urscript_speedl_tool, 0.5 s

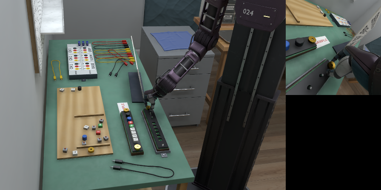R 89 852 1220, 0 100 0, -52 0 85, 15, tips 12 20 104, 13 58 106, 6 37 53, -8 34 48, -19 34 43. Base. Camera 896, 4 54 84, 100 -7 0

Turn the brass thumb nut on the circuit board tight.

speedl(in_tool([0.000, 0.001, -0.001, 0.00, 0.00, -1.65]), a=5)
rq_move(192)
set_thumb([0.001, 0.000, 0.000])
set_index([0.000, 0.004, 0.000])
set_middle([-0.002, -0.002, 0.018])
set_ring([0.000, -0.001, 0.012])
set_little([0.001, -0.001, 0.008])
set_base([0.000, 0.000, 0.000])
